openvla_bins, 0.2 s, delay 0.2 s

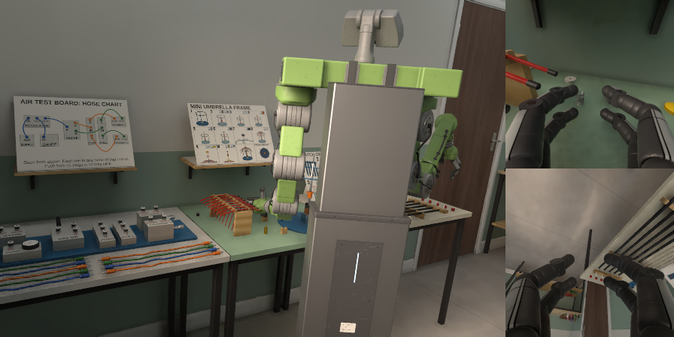R 836 22 1708, 25 81 54, -85 -9 53, 39, tips 18 -28 147, 18 27 146, -18 27 146, -18 -27 146. L -32 171 1907, -68 -2 73, 73 -13 67, 31, tips 19 24 147, 18 -24 146, -18 -24 146, -18 24 146. Base. Camera 639, 7 -97 -22

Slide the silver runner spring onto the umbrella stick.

128 128 128 128 128 128 80 128 128 128 128 128 128 128 128 128 128 128 128 127 128 128 128 127 128 64 128 128 128 128 128 128 128 128 128 128 128 128 128 128 128
